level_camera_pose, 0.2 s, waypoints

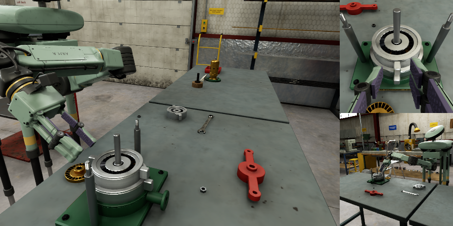R -181 243 400, 74 62 -25, -32 0 -95, 40. Base. Camera 359, 2 38 92, 100 -4 0
R455561350574562475468500405040 B500500500

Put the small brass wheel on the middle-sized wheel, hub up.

R452561353565573478469500405040
